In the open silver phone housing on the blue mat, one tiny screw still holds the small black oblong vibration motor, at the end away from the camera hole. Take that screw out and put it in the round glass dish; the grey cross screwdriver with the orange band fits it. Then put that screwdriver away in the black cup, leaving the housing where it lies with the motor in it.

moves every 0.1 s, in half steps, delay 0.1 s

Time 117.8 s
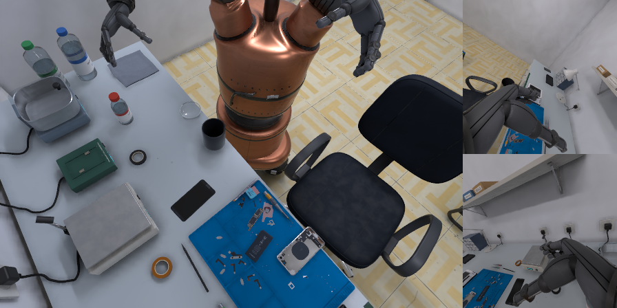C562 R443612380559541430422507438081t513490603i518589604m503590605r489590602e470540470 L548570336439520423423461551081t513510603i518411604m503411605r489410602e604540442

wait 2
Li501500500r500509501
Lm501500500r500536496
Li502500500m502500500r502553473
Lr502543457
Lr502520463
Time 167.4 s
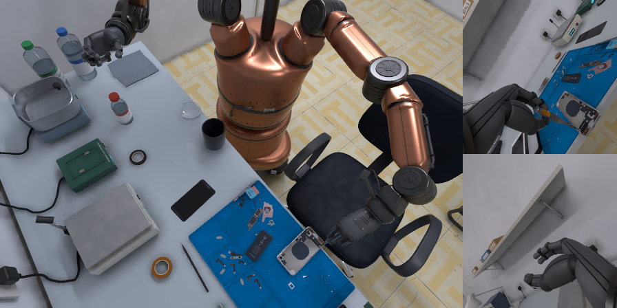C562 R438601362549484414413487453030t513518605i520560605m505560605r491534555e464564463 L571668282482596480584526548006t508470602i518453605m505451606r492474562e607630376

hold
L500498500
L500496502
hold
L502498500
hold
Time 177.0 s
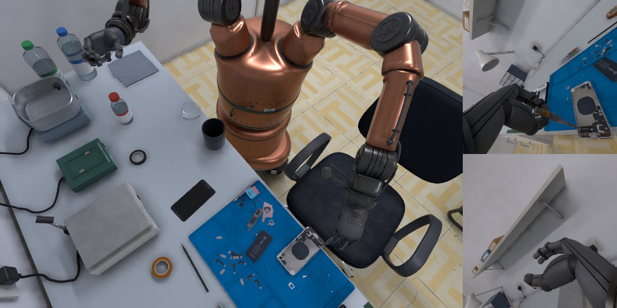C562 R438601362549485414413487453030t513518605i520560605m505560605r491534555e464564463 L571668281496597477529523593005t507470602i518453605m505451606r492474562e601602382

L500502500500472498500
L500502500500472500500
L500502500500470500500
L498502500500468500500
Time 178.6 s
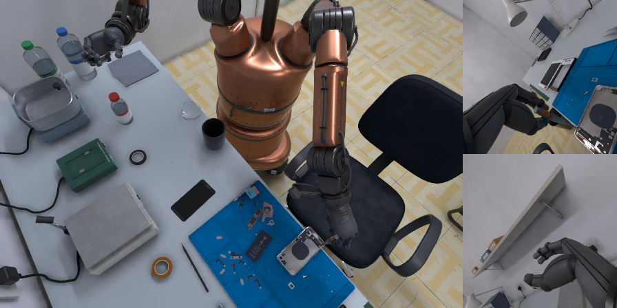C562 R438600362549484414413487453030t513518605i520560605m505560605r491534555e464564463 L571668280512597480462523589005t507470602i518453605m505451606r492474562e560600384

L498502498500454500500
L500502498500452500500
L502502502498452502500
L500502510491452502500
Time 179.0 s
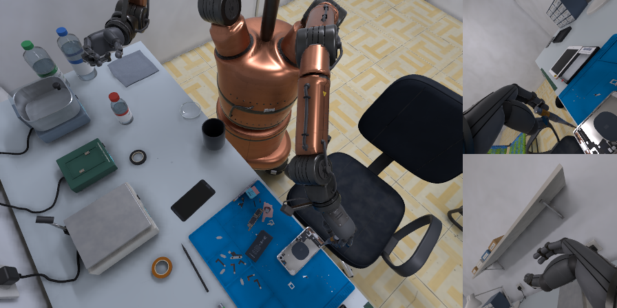C562 R438601362549484414413487453030t513518605i520560605m505560605r491534555e464564463 L571668280518597485434523571005t507470602i518453605m505451606r492474562e555611381

L501502515487454503500
L500502510489472502500
L501502504
L502502502500498500500
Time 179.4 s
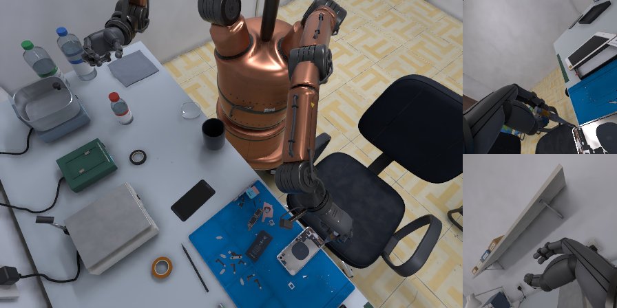C562 R438601362549484414413487453030t513518605i520560605m505560605r491534555e464564463 L571668282521596484416526547005t507470602i518453605m505451606r492474562e554621378

hold
hold
L500498500
L500496500
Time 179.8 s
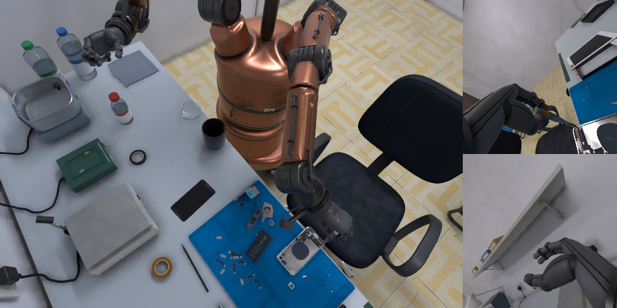C562 R438601362549484414413487453030t513518605i520560605m505560605r491534555e464564463 L571668282521596484415526546005t507470602i518453605m505451606r492474562e554621378

L500492498
L500490498
L500490500
hold
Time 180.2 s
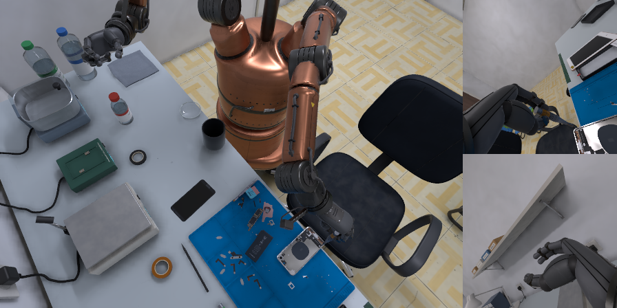C562 R438601362549484414413487453030t513518605i520560605m505560605r491534555e464564463 L571667282521596484415526546006t507470602i518453605m505451606r492474562e554621378

L502496502
hold
hold
hold
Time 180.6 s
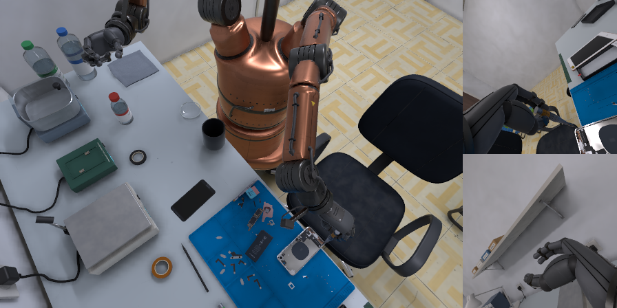C562 R438601362549484414413487453030t513518605i520560605m505560605r491534555e464564463 L571666282521596484415526546006t507470602i518453605m505451606r492474562e554620378

hold
L500498492508532500500
L502498484515564497500
L503496488513582497500
L501500496507588497500
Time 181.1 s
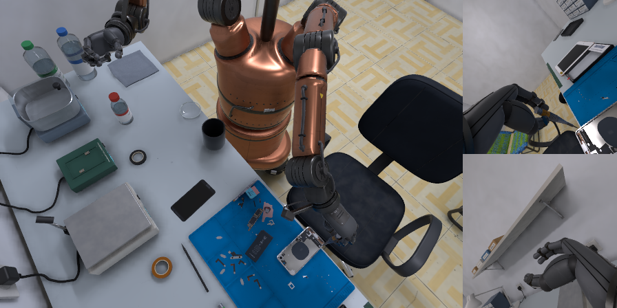C562 R438601362549484414413487453030t513518605i520560605m505560605r491534555e464564463 L572666280518597485434523571006t507470602i518453605m505451606r492474562e555612380

L500502502502590500500
L501504506502586502500
L503502505500578502500
L504498501498566502500
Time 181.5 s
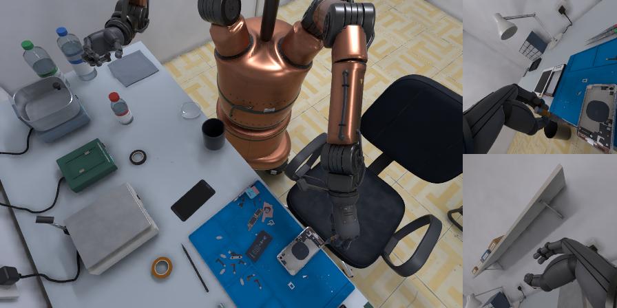C562 R438601362549484414413487453030t513518605i520560605m505560605r491534555e464564463 L571667281506598480490521597006t507470602i518453605m505451606r492474562e570596384

L504496499500556502500e627520492
L504496499500552500500
L504498499500554500500
L508498500500556502500e595578489
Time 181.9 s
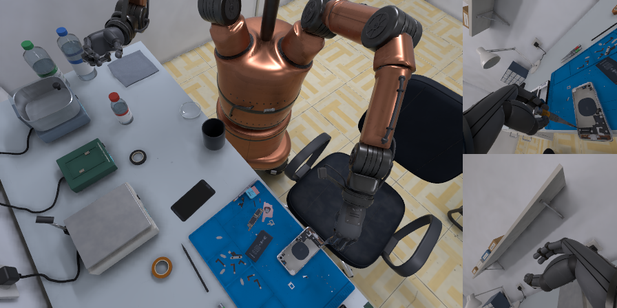C562 R437601362549484414413487453030t513518605i520560605m505560605r491534555e464563462 L570667281498598479532521592006t507470602i518453605m505451606r492474562e596599382

L510498500500558502500e563584485
L505500503498564502500
L506502508494570501500
L508502510490566500500
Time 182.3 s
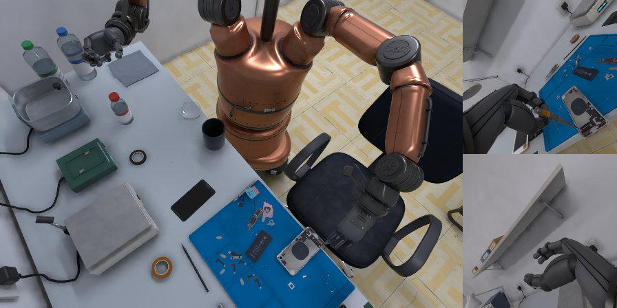C562 R438601362549484414413487453030t513518605i520560605m505560605r491534555e464564463 L571667281488597481569522568006t507470602i518453605m505451606r492474562e610617380

L504502509492540500500
L499500504498514502500
hold
hold
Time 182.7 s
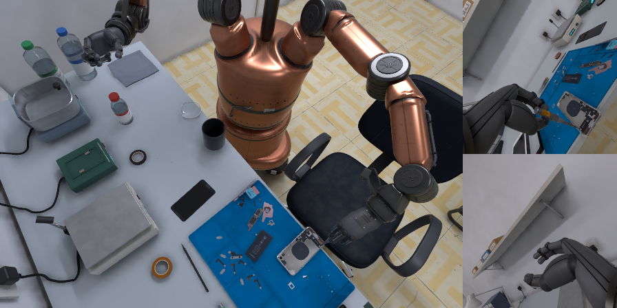C562 R438601362549484414413487453030t513518605i520560605m505560605r491534555e464564463 L571667282482596480584525548006t507470602i518453605m505451606r492474562e607627376

L500500500
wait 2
L500502500500500498500
L502504500
L500504500502500498500
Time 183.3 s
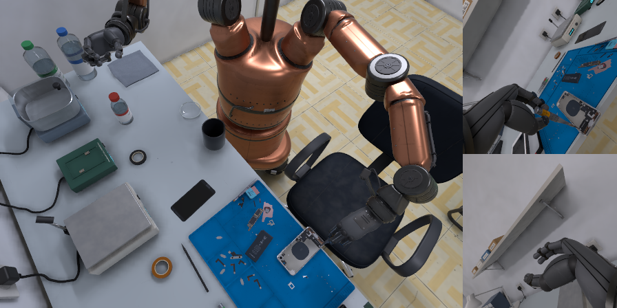C562 R438601362549484414413487453030t513518605i520560605m505560605r491534555e464564463 L571668282483597481584525548006t507470602i518453605m505451606r492474562e607627376

hold
L500502500
L502504500
hold
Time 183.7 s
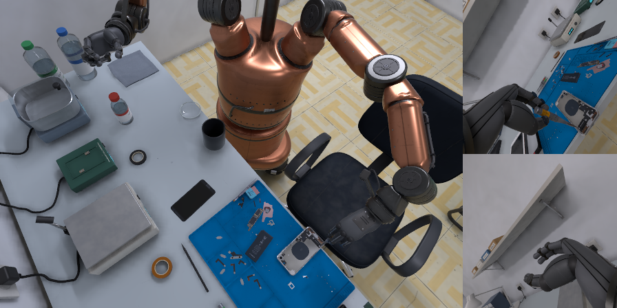C562 R438601362549484414413487453030t513518605i520560605m505560605r491534555e464564463 L571668282483597481584524548006t507470602i518453605m505451606r492474562e606628376

hold
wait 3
L500498500
L500494500
hold
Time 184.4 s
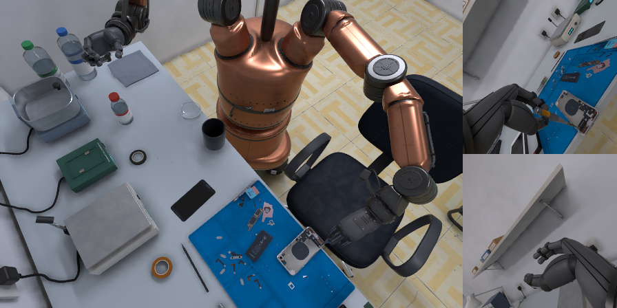C562 R438601362549484414413487453030t513518605i520560605m505560605r491534555e464564463 L572668282483597481584524548006t507470602i518453605m505451606r492474562e606628376

L500498500
hold
hold
L500502500
L500504500
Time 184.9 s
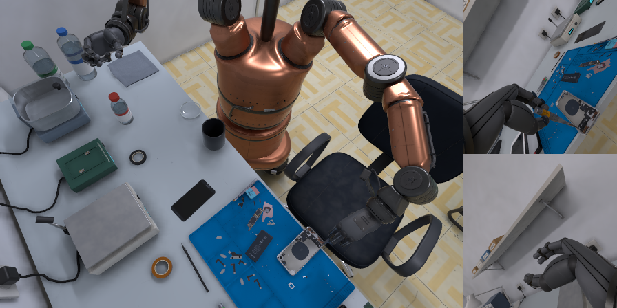C562 R438601362549484414413487453030t513518605i520560605m505560605r491534555e464564463 L572668282483597481584524548006t507470602i518453605m505451606r492474562e605628375

L500504500
hold
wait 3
L500498502
L500494502
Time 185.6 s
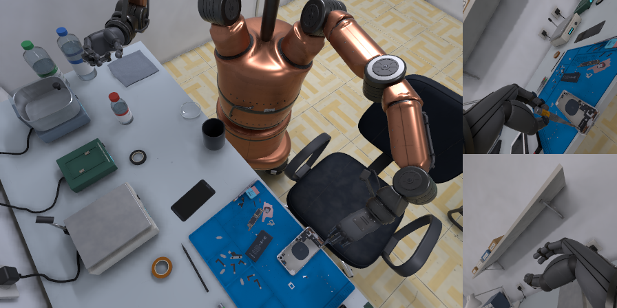C562 R438601362549484414413487453030t513518605i520560605m505560605r491534555e464564463 L571668282483597481584524548006t507470602i518453605m505451606r492474562e605628375

L500496500
hold
L500500500
L500500500
L500502500
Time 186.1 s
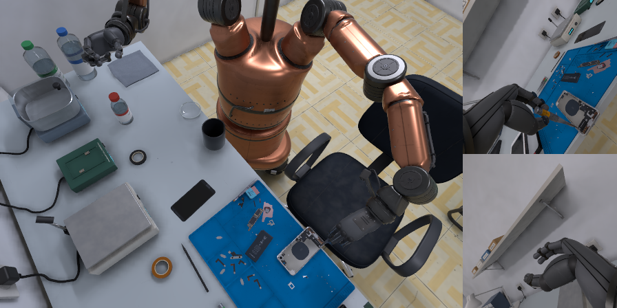C562 R438601362549484414413487453030t513518605i520560605m505560605r491534555e464564463 L571668282483597481584524548006t507470602i518453605m505451606r492474562e605628375

L500504500
hold
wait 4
L500498500
L500494500
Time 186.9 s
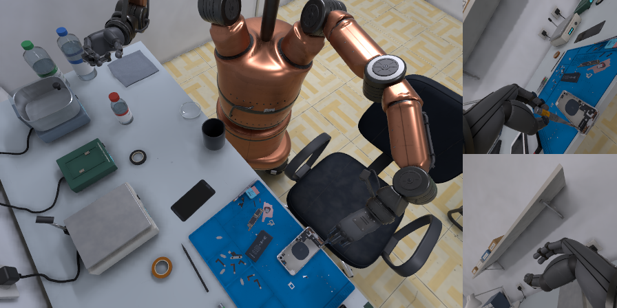C562 R438601362549484414413487453030t513518605i520560605m505560605r491534555e464564463 L571668282483597481584524548006t507470602i518453605m505451606r492474562e605628375

hold
L500498502
hold
L500500500
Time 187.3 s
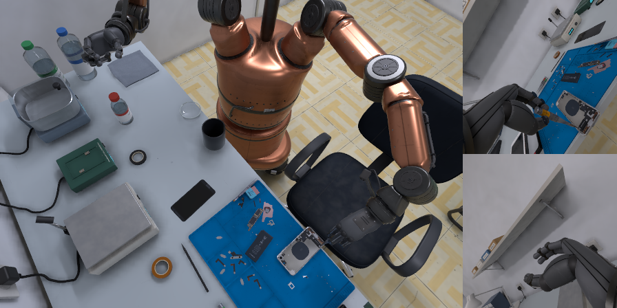C562 R438601362549484414413487453030t513518605i520560605m505560605r491534555e464564463 L571668282483597482584524548006t507470602i518453605m505451606r492474562e605628375

L500502500
L500504500
hold
hold
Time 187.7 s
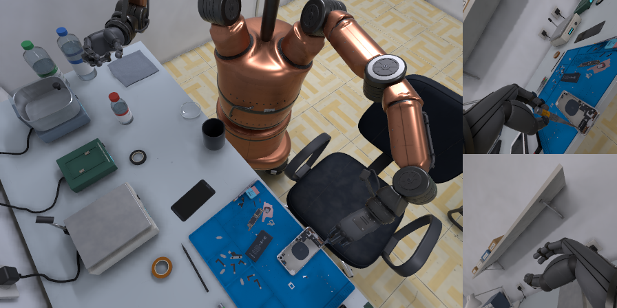C562 R438601362549484414413487453030t513518605i520560605m505560605r491534555e464564463 L571668282483597481584524548006t507470602i518453605m505451606r492474562e605628375

hold
hold
L500502500
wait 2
L499502496504484501500
L498502491508466500500
L499500494508460500500
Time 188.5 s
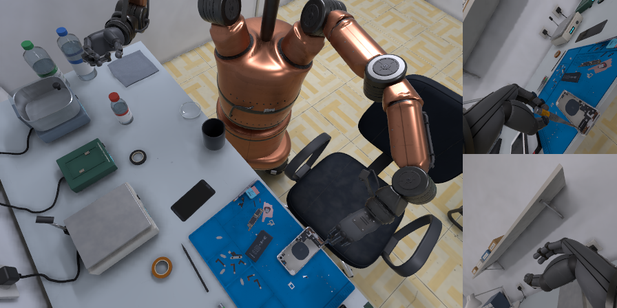C562 R438601362549484414413487453030t513518605i520560605m505560605r491534555e464564463 L571668281484597482582523552006t507470602i518453605m505451606r492474562e606627376

L498502498504462501500
L500502498500464500500
L500502500500466500500
L496502501500466500500
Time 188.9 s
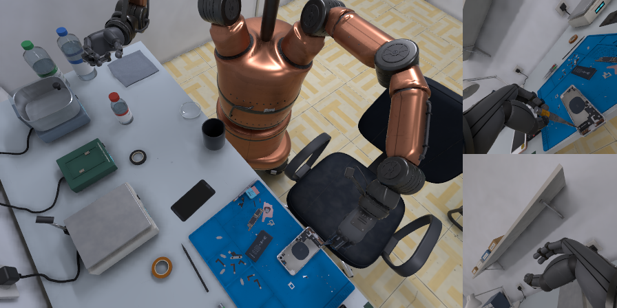C562 R438601362549484414413487453030t513518605i520560605m505560605r491534555e464564463 L571668280489598481564521574006t507470602i518453605m505451606r492474562e610617379

L498502502500468500500
L498502500500470500500
L498502500500470500500
L498502500500470500500
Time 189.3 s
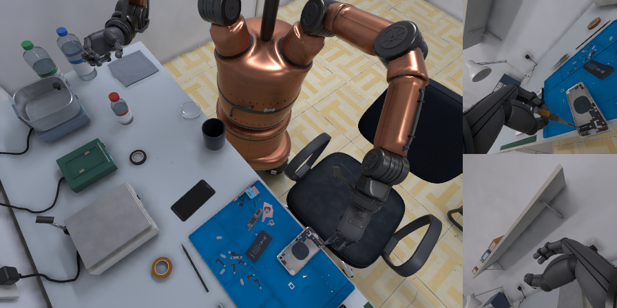C562 R438601362549484414413487453030t513518605i520560605m505560605r491534555e464564463 L571668281494598479544522587005t507470602i518453605m505451606r492474562e606607381

L498502500500470498500
L498502500502470498500
L498502500500470500500
L498502500500470500500
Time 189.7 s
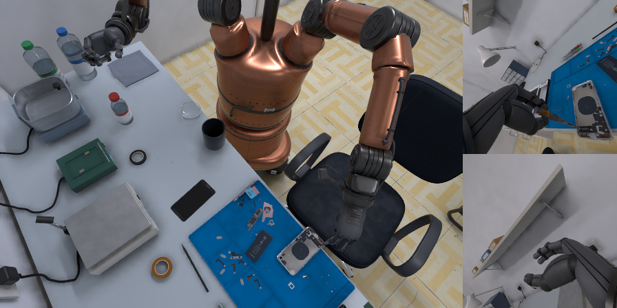C562 R438601362549484414413487453030t513518605i520560605m505560605r491534555e464564463 L571668280499598479523521595005t507470602i518453605m505451606r492474562e593599382

L496502501500470498500
L496502499500470498500
L496502499500468498500
L498502500500466500500
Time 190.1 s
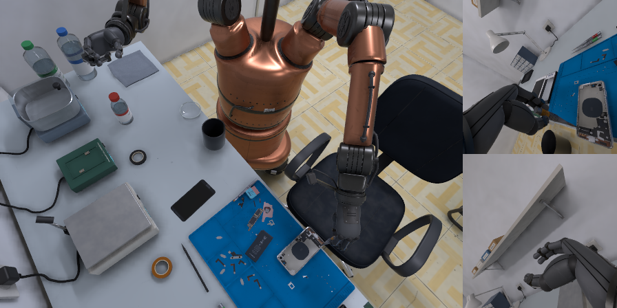C562 R438601362549484414413487453030t513518605i520560605m505560605r491534555e464564463 L571668280503598479501521598005t507470602i518453605m505451606r492474562e577595384

L496502499500466500500
L496502499500464498500
L496502499500462498500
L494502499500458500500
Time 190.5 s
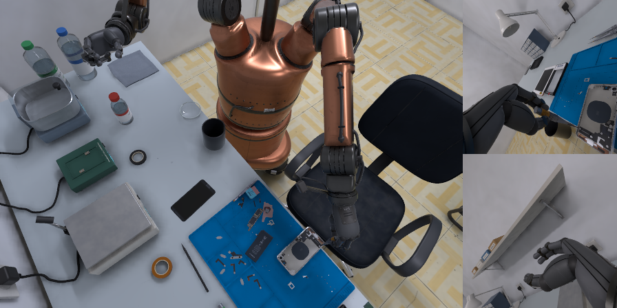C562 R438601362549484414413487453030t513518605i520560605m505560605r491534555e464564463 L572668280509598480476521595005t507470602i518453605m505451606r492474562e561599384

L496502499500458500500
L496500499500456498500
L497500497502454498500
L497502497500454500500
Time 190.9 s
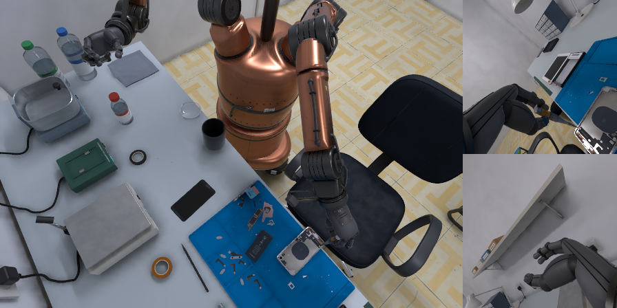C562 R438601362549484414413487453030t513518605i520560605m505560605r491534555e464564463 L571668280515598484448522582006t507470602i518453605m505451606r492474562e551608384

L500502502498452502500
L500502510491452502500
L501502515487456503500
L501502513489472502500
